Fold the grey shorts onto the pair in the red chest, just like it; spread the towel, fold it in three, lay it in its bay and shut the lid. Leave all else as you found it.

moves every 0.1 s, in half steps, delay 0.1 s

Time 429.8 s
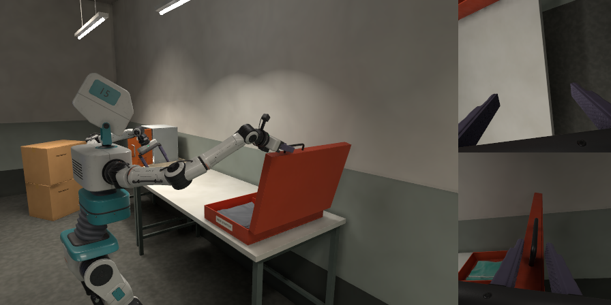C512 R568561567571530563558525423018e456578510 L388622717545589510430542442126e285580712

hold
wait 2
R495498505498502498500
R489496512497502495500
R484494517495500495500
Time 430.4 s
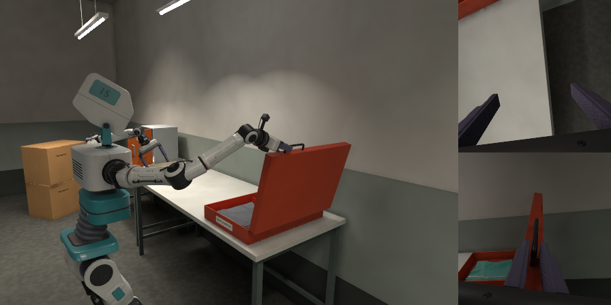C512 R567561568572530562558523422018e455579509 L388622717545589510430542442126e285580712

R481492523493500495500
R475490532491500494500
R470488539489500492500
R465488546487500491500
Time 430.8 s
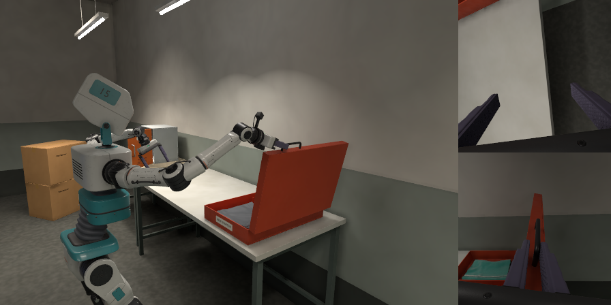C512 R563559573574530560559516420018e454579507 L388622716545589510430542442126e285580712

R461488552488498489500
R458490557486498489500
R456494559484500487500
R456496561484500487500
